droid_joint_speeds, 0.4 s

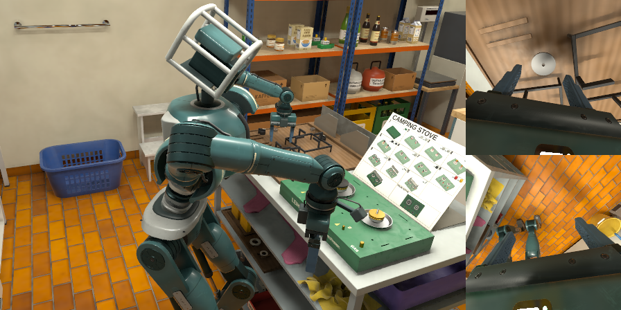R joints -23 130 23 116 -58 71 -144, 389 -304 1036, 0 0 -100, 0 -100 0, 110. L joints 68 119 -90 100 98 -70 83, 184 624 887, -1 -1 -100, 97 23 -1, 77. Torso joints 375. Base. Camera 375 -1093 1662, -21 87 -45, 97 25 4

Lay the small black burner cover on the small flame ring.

[0.00, 0.00, 0.00, 0.00, 0.00, 0.00, 0.00, 0.00, -0.01, -0.02, -0.05, -0.02, 0.00, 0.06, -0.01, 0.30, 0.000, 0.000, 0.000, 0.000]
